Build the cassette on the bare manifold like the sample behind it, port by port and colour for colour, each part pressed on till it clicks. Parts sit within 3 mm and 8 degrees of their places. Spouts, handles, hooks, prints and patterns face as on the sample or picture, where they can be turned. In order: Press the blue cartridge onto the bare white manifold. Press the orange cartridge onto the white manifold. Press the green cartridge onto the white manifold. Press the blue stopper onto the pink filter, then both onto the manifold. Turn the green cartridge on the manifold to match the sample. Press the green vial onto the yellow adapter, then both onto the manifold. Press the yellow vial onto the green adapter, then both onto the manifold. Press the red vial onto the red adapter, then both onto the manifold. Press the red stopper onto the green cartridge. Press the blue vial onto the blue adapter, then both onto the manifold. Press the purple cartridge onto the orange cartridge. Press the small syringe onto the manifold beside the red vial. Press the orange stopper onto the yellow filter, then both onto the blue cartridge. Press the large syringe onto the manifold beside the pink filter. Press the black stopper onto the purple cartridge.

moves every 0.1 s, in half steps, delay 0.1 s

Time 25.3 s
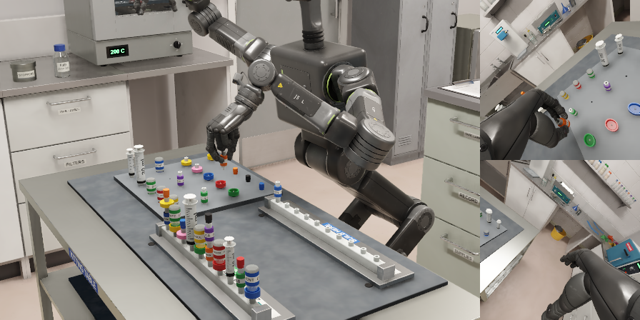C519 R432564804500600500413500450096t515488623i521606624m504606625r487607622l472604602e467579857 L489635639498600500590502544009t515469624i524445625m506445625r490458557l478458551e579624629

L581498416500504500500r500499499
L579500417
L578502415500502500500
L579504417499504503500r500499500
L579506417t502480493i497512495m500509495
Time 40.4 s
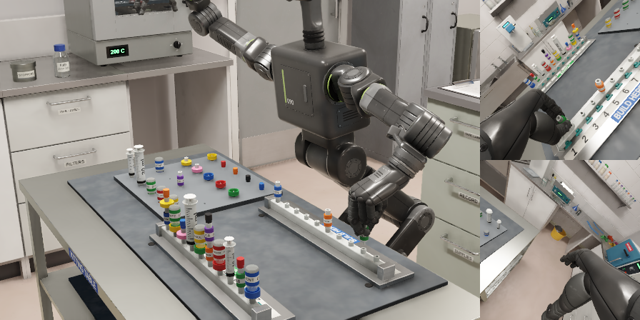C519 R432564803500600500413500450096t515488623i521606624m504606625r487607622l472604602e467579857 L557644556496600501597504524003t524464623i520439627m505451622r490457556l478458551e601615631

Lt485487495i500521492m501499500
Lt486485494i497518493
Lt495484494i496512495m500508496
L496496502t505484495i498507497m500512494
Lt510482495i498507498m499516493
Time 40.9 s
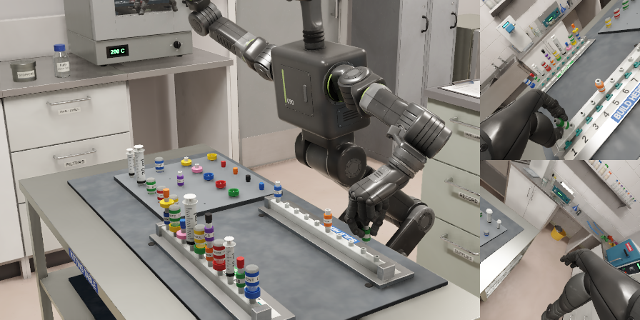C519 R432564803500600500413500450096t515488623i521606624m504606625r487607622l472604602e467579857 L557644556496600501597504524005t504466622i523450624m506442626r490457556l478458551e601615631

Lt511481494
L499498503t511480494i497508497
Lt510478493i497510495
Li497512495
Li497513494m500513494
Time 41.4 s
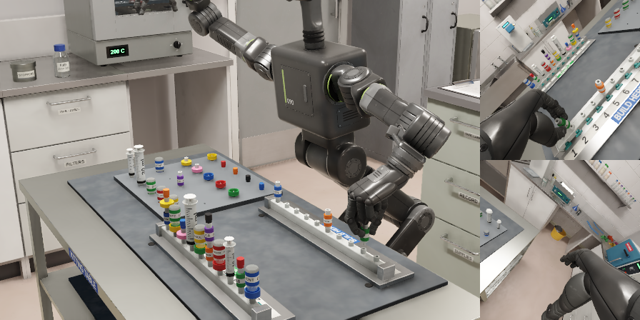C519 R432564803500600500413500450096t515488623i521606624m504606625r487607622l472604602e467579857 L557644556496600501597504524007t511467624i524446626m506444625r490457556l478458551e601615631

hold
hold
L499498503497488499500
L499498503496478500500
L500498504493472499500t507477492
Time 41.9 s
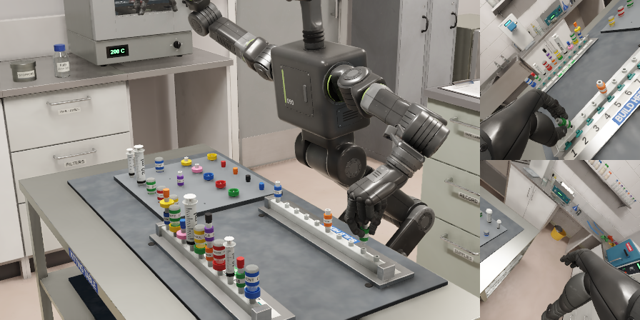C519 R432564803500600500413500450096t515488623i521606624m504606625r487607622l472604602e467579857 L557645556496600499595504531007t511467624i524446626m507444626r490457556l478458551e606615632

L498498505494472501500
L498498505494472501500
L497498504494472501500
L497500504496480500500
L497502504497488499500t507477492i496515494
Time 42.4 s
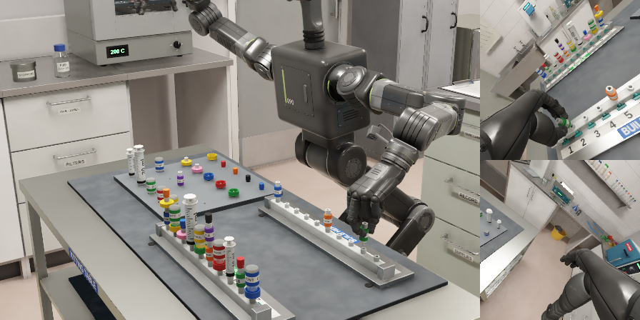C519 R432564803500600500413500450096t515488623i521606624m504606625r487607622l472604602e467579857 L557645557497600493585506552007t513467624i524446626m507444626r490457556l478458551e617607637

L498502501
L500504500
L500504500
L500506500
L500514500t506477491i495516493
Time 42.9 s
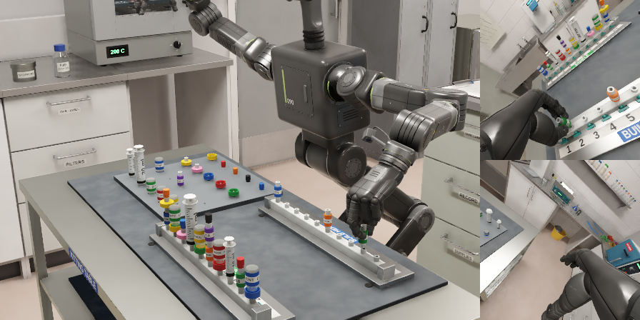C519 R432564803500600500413500450096t515488623i521606624m504606625r487607622l472604602e467579857 L557646557497600492584506554007t515467624i525445626m507445625r490457556l478458551e618606638

L500522500
L500524500t506474489i494518491m499513493
L499522498503502496500t506471488i493519491m498514493
hold
L497522499t507471488i493519491
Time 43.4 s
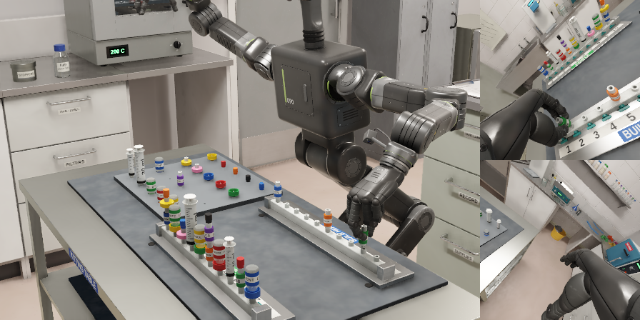C519 R432564804500600500413500450096t515488623i521606624m504606625r487607622l472604602e467579857 L557647557497600492584507554005t514467624i527447625m505446625r490457556l478458551e618606638

Lm502513493
L497512499
L499498498502500499500
L495488503501500502500t503470488i496521491m498511494
L496482505t496470488i497522490m498505497
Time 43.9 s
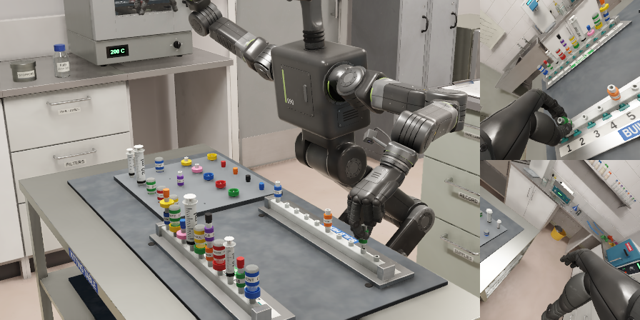C519 R432564803500600500413500450096t515488623i521606624m504606625r487607622l472604602e467579857 L557646556497600493584506554004t526467624i524443627m507453622r490457556l478458551e618606638

L499482503t490478492i496520491m499497501
Lt494480492m500501499
L499496503t495481493i495520491
Lt499481493m500508496
hold
